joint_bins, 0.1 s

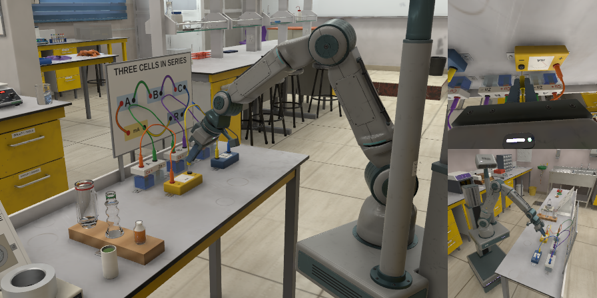R joints -50 20 -22 109 25 19 -21, 560 310 85, 49 30 -82, -52 85 0, 10. Torso joints 314. Base. Camera -609 926 530, 81 -51 -30, -54 -84 -2

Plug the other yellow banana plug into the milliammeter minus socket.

129 129 130 129 129 126 127 0 128 128 128 128
